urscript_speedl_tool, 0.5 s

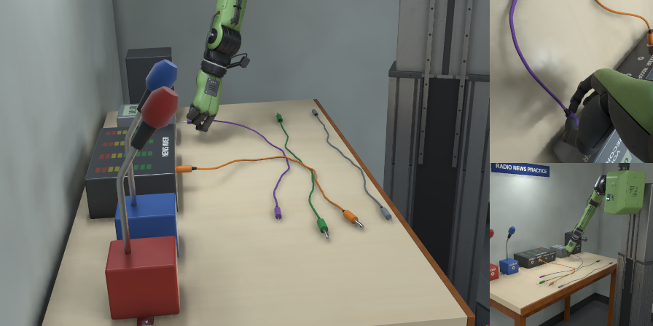R -146 521 1551, -54 75 39, 8 50 -86, 1, tips 18 35 106, 21 56 108, 6 45 62, -11 44 55. Base. Camera 1361, -1 38 93, 100 3 0

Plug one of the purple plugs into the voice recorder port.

speedl(in_tool([-0.024, 0.001, 0.015, 0.02, 0.02, 0.11]), a=5)
rq_move(254)
set_thumb([0.000, 0.000, 0.000])
set_index([0.000, 0.000, 0.000])
set_middle([0.000, 0.000, 0.000])
set_ring([0.000, 0.000, 0.000])
set_base([0.000, 0.000, 0.000])
